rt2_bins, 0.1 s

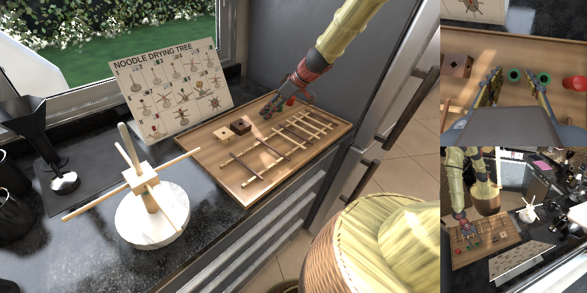R 629 -207 41, 49 12 -86, 23 -97 0, 54. Camera 115 404 536, 61 -43 -67, -58 -81 -1

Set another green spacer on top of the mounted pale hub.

0 128 128 128 128 128 128 217
